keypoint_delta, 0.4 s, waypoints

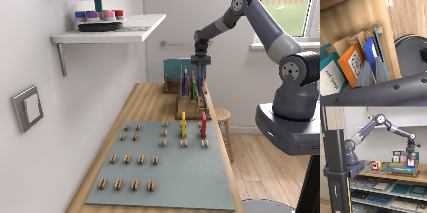R 222 408 1355, 0 100 -1, 100 0 -8, 11. Base. Camera 581, -1 40 91, 100 2 0

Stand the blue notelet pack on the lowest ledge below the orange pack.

R501507498504499500495499501 B500500500
